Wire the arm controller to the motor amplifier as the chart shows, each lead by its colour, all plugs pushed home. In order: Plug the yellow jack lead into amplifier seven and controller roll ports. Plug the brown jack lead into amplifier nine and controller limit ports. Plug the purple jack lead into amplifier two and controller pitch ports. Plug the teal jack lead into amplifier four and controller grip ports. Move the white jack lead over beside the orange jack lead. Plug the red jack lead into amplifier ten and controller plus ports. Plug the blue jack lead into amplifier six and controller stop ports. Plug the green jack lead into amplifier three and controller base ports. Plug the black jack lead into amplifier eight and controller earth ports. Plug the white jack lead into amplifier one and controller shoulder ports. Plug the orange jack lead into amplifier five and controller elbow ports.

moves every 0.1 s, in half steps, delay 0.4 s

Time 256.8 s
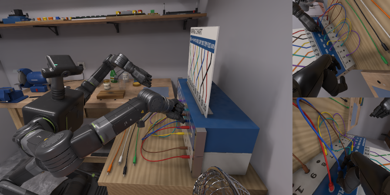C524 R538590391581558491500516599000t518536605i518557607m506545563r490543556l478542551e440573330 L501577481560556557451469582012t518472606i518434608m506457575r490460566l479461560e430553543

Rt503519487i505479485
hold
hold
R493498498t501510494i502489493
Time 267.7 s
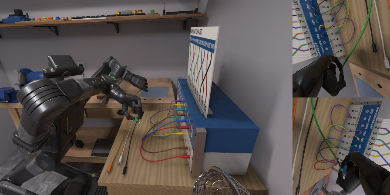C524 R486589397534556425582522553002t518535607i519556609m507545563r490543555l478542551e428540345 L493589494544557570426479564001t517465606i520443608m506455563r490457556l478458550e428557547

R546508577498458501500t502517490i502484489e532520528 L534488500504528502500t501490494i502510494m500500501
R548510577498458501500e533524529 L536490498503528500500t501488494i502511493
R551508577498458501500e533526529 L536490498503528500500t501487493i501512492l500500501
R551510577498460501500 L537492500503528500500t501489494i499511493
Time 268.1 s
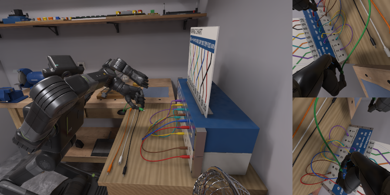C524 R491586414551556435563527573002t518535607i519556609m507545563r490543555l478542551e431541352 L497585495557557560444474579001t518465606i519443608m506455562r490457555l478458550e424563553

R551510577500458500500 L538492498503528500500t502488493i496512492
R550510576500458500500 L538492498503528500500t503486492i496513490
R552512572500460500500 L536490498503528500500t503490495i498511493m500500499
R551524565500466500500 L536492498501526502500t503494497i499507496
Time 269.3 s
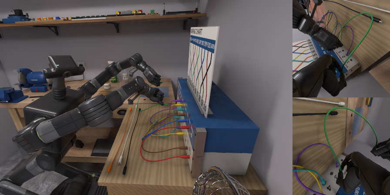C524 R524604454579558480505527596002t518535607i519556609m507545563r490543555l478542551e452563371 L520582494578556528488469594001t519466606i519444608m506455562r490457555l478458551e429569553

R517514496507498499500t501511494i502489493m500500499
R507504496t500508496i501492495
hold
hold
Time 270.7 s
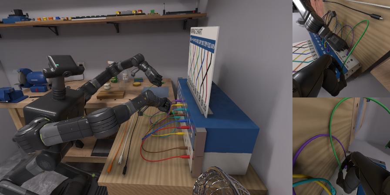C524 R535617454580559487505516599002t518534607i518556609m507545563r490543555l478542551e456576371 L522583494579556526491469595001t519466606i518444608m506455562r490457555l478458551e430569553

R516498497 Lt500493496m500500501
R511498498
R509496498t501507496i502493496
R506496498
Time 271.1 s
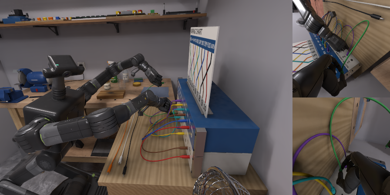C524 R535617454580558486505516599002t518534607i518556609m507545563r490543555l478542551e456576371 L522582494579556526490469595001t519466606i518444608m506455562r490457555l478458551e430569553

hold
hold
hold
R502498496
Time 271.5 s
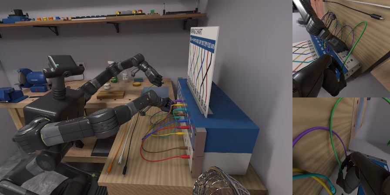C524 R538617454580559487505516599002t518534607i519556609m507545563r490543555l478542551e457577372 L522583494579556526491469595001t519466606i518444608m506455563r490457555l478458551e430569553

R505498496
hold
Rt500508496i500492495
Rt500510496i500491495
Rt500511494i501489494
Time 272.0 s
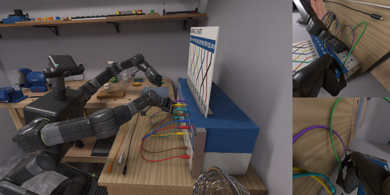C524 R539617454580559487505516599002t518534606i520556609m507545563r490543555l478542551e457578373 L522583494579556526491469595001t519466606i518444608m506455563r490457555l478458551e430569553

Rt501513493i503488493
R503498495t502519489i504483489r500500501l501500500
R509500492t502522487i505480486
R512500492t502522486
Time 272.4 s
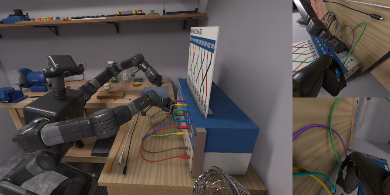C524 R539617454580559487505516599002t518534606i518556608m507545563r490543555l478542551e457578373 L522583494579556526491469595001t519466606i518444608m506455563r490457555l478458551e430569553

Ri505479485
R505498493
R505498493500502500500
hold
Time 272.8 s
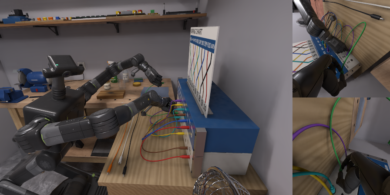C524 R539617454580558487505516599002t518535606i518556608m507545563r490543556l478542551e457578373 L522583494579556526490469595001t519466606i518444608m506455563r490457555l478458551e430569553

hold
R509498492
R512498492
hold
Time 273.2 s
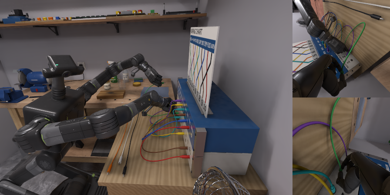C524 R540618454580559487505516599002t518535606i518557609m507545563r490543556l478542551e457579374 L522583494579556526490469595001t519466606i518444608m506455563r490457555l478458551e430569552

R511498491
hold
Lt499493496
hold
R512498490
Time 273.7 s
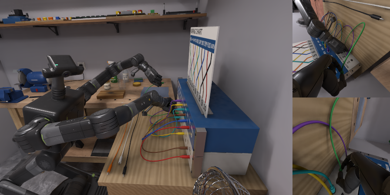C524 R541617454580559487505516599002t518535606i518557608m507545563r490543556l478542551e457579374 L522582494579556526490469595001t519466606i518444608m506455563r490457555l478458551e430569552

R514498488
R514498488
hold
R509500489
hold
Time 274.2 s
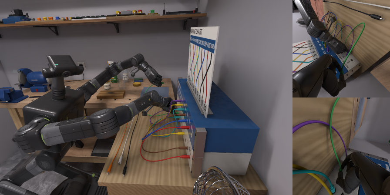C524 R541617454580559487505516599002t518535606i518557608m507545563r490543556l478542551e457579374 L522583494579556526490469595001t517465606i518443608m506455563r490457555l478458551e430569552

hold
R512500490
R515498487
R515498487
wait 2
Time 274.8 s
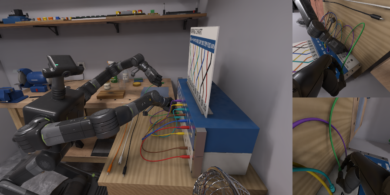C524 R541617454580559487505516599001t518535606i518557608m507545563r490543556l478542551e457579374 L522583494579556526490469595001t517465606i518443608m506455563r490457555l478458551e430569552

R505498490
R502496493
R496496495
R493496498
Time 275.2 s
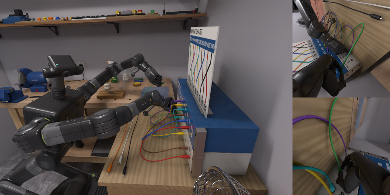C524 R542617454580559487505516599001t518535606i518557608m507545563r490543556l478542551e457580375 L522583494579556526490469595001t517465606i518443608m506455563r490457555l478458551e430569552

hold
hold
R493494498t501516490i504483489
Rt500506497i501494497
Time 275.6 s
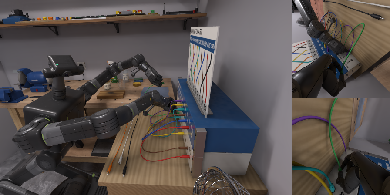C524 R542617454580559486505516599001t518535607i518557609m507545563r490543556l478542551e457579375 L522583494579556526491469595001t517465606i518443608m506455563r490457555l478458551e430569552

R493494498t500499500i500501500
R493494498t501498500
R493494498t501497500i500502500
R493496498t501496500i500503499
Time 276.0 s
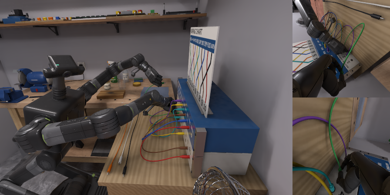C524 R542617454580559486505516599000t518536607i518557609m507545563r490543556l478542551e457579374 L522583494579556526491469595001t517465606i518443608m506455563r490457555l478458551e430569553

R492494499t500494501i499507499m500499502r500499501l500499501e498492501
R489490499t499494501i499508499m500499505r500500503
R473474500t499496500m500500506r500499504l501498505 L499496496
R456458498497502500500t499499499m500500506l501499504 L499496493500502500500e502492496
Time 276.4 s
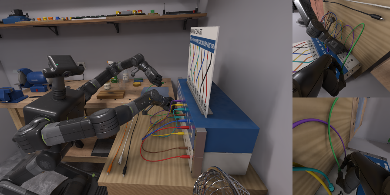C524 R541616454580559486505516599004t518534607i518558609m507545563r490543556l478542551e457578374 L522582494579556526491469595001t517465606i518443608m506455563r490457555l478458551e430569553

R441438493490506501500m500500505r500498506 L501498486500506500500
R433426487486512502500m500499505l500500504 L503500479500508500500
R426418485481514503500r500498503 L506504473500510500500
R425418481479516503500i500499500r500500502l500499502e465422512 L508504472500510500500
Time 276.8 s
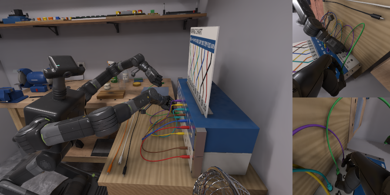C524 R538613454580559486505516599013t518528607i517566608m507545568r490542560l479540554e456576373 L522583494579556526491469595001t517465606i518443608m506455563r490457555l478458551e430570552

R427420468479518503500r500500501l500500501 L508504472500512500500
R432430453481520503500 L505500475500510500500
R445448428489520502500 L503500479500508500500
R457466408496520501500e467468441 L501500483
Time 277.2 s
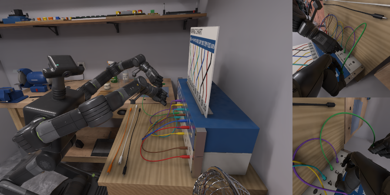C524 R525599451578557474512526596013t517528606i517567608m507544574r490540565l479539559e452563371 L524583490580556521496469595001t517465606i518443608m506455563r490457555l478458551e431569551

R464478391500520500500e464476422 L502500487500504500500
R465482387503520500500e463482421 L501498489500504500500
R465484387503520500500 L499498490500504500500
R467484389503520500500 L499500490502504499500
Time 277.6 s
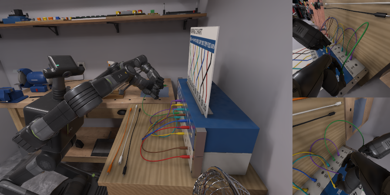C524 R512587440573554459524536590012t517528606i517566608m507544574r490541566l478539559e444550368 L525584485581556516502469595001t517465606i518443608m506455563r490457555l478458551e434569549

R467484389502520499500 L502500490
R467484389502522499500e451500426 L502500490500504500500
R465482387502522499500e445500428 L501498492
R465482390503520500500e447508430 L499498490500504500500
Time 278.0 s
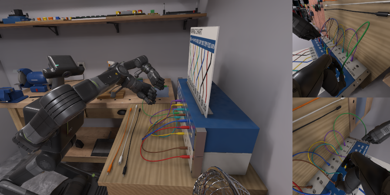C524 R506584417567554450536535587012t517528606i517566608m507544574r490541566l478539559e437547351 L526585483581557514505469595001t517465606i518443608m506455563r490457555l478458551e435569548

R467482389503520500500e447516430 L499498490
R468484390503520500500e446520435 L504502489500504500500
R471486403502518499500e451520447 L511506491
R477490427502514499500e463518461 L519510491500502500500
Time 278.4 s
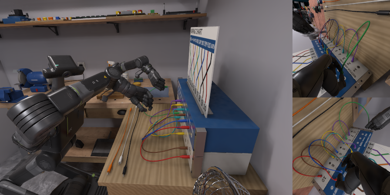C524 R500580395560555442548533581012t517528606i517566608m507544574r490541566l478539559e427547336 L526585482582556513507469595001t517465606i518443608m506455563r490457555l478458551e436569547

R486492456 L532516494t501494497i501507495
R493494480500504500500 L541522496
L537522497
L526514499
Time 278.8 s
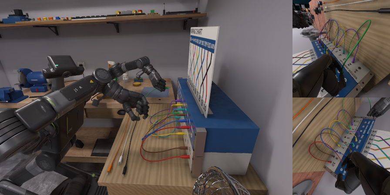C524 R494578374553556436558531575012t517528606i517566608m507544574r490541566l478539559e416551322 L528586479582557511509469595001t517465606i518443608m506455563r490457555l478458551e438570546

hold
hold
L497496500
hold
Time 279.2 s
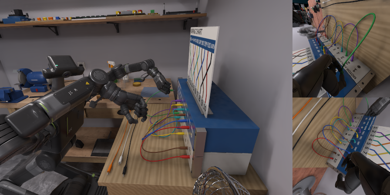C524 R493578370552556435560531574012t517528606i517566608m507544574r490541566l478539559e413552319 L536590479582557511509469595001t518466606i518443608m506455563r490457555l478458551e442571543

hold
hold
hold
hold
R498498501
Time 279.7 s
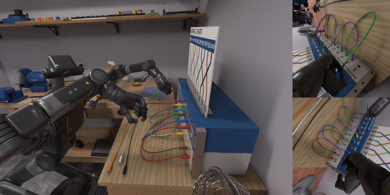C524 R492577370552556435560531574012t517528606i517566608m507544574r490541566l478539559e413552319 L537591479582556511509469595001t518466606i518443608m506455563r490457555l478458551e443572542

L498498501
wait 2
L497496500
hold
L502496499500502500500e503496495
L507496499i501506497e508496491
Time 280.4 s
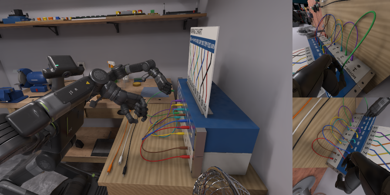C524 R493578370551556435560531574012t517528606i517566608m507544574r490541566l478539559e413552319 L537591479582556511509469595001t518466606i518443608m506455563r490457555l478458551e443572542

L511496498501502502500e508496488
L510498496t500495498
L510498496
L509496498
hold
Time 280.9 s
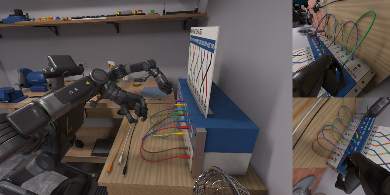C524 R493577370552556435560531574012t517528606i517566608m507544574r490541566l478539559e413552319 L538591479582557510510469595001t518466606i518443608m506455563r490457555l478458551e443571542

L500498500
hold
hold
hold
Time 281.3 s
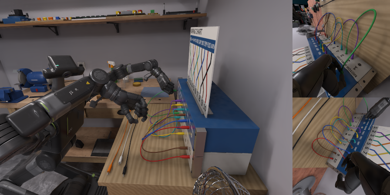C524 R493578370551556435560531574012t517528606i517566608m507544574r490541566l478539559e413552319 L540591478581557510510469594001t518466606i518443608m506455563r490457555l478458551e445571540

L502498499
L504498499
hold
Lt500494497
Lt501493496i502507496
Lt501491496i502508495
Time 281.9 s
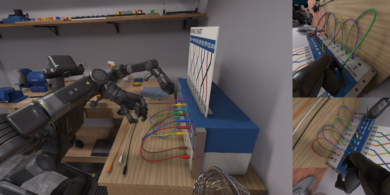C524 R493577370552556435560531574012t517528606i517566608m507544574r490541566l478539559e413552319 L541591478581557510510469594001t518466606i518443608m506455563r490457555l478458551e445571539

Lt501490495i502509494
L503498500i501509495r500500501
L511500501t501487493i502512492
L516502500t501489494i501511494
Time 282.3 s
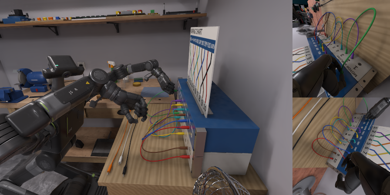C524 R493577370552556435560531574012t517528606i517566608m507544574r490541566l478539559e414552319 L541591478581557510511469594001t518466606i519443608m506455563r490457555l478458551e446571539

Lt501487493i503512493
Lt501485491i503514491
Lt501483490i503516490
Lt501481488i504517488
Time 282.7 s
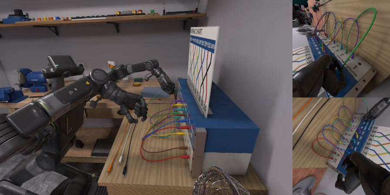C524 R492577370552556435560531574012t517528606i517566608m507544574r490541566l478539559e414552319 L542591478581557510511469594001t518466606i518443608m506455563r490457556l478458551e446571538

Lt502480488i504518487
hold
hold
L508498501
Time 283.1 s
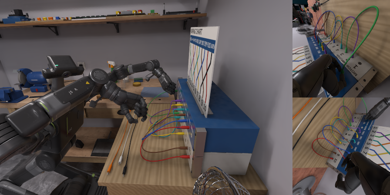C524 R493577370552556435560531574012t517528606i517566608m507544574r490541566l478539559e414552319 L543591478581557510511469594001t519465606i519444607m506455563r490457556l478458551e447571538

L511498501
L511498501
hold
hold
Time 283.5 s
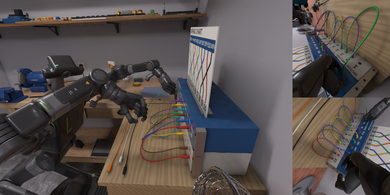C524 R493577370552556435560531574012t517528606i517566608m507544574r490541566l478539559e414552319 L543591478581557510511469594001t518465606i519443608m506455563r490457556l478458551e447571538

L511498501
L514496501
hold
L510500502
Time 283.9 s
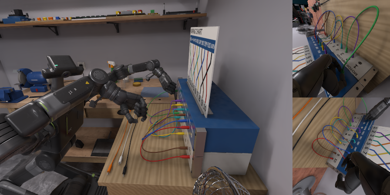C524 R492577370552556435560531574012t517528606i517566608m507544574r490541566l478539559e414552319 L543591478581557510511469594001t519465606i519443607m506455563r490457556l478458551e447571537

hold
hold
L511500504
L514500504
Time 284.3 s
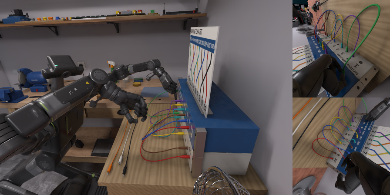C524 R492577370552556435560531574012t517528606i517566608m507544574r490541566l478539559e414552319 L544590478581557510511469594001t519465606i519444607m506455563r490457556l478458551e448571536

hold
L512500505
Lt500480488i504518490
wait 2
L510504505
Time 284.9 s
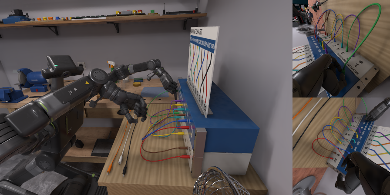C524 R492577370552556435560531574012t517528606i517566608m507544574r490541566l478539559e414552319 L545590478581557510511469594001t520465606i519444606m506455563r490457556l478458551e448571535

L512504505
R498498501 Lt502484490i503515491
L504506505500500500500
Lt499499503i499500503m500502511r500503510l501503508
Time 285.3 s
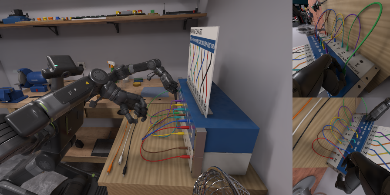C524 R492577370552556435560531574012t517528606i517566608m507544574r490541566l478539559e414552319 L545589478581557510511469594000t519464606i519444607m506455563r490457556l478458551e449571535

L501508504t499498503
Lt500500501i500500501
Lt502490494i502508495m500499501r500499500l500500501
L500508506t501492494i501507496
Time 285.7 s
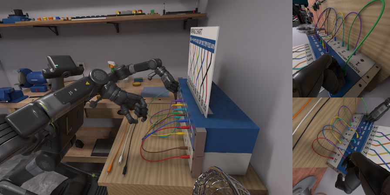C524 R493578370551556435560531574012t517528606i517566608m507544574r490541566l478539559e414552319 L547589478582557509511469594000t518459604i520449605m506455563r490457556l478458551e449571534

L497502505t501500499i500499499m500499500r500500499
L494500505t500508502i499490501m500500502r500501501l501500501
Lt500512502i498487502r500500502
Li498487502
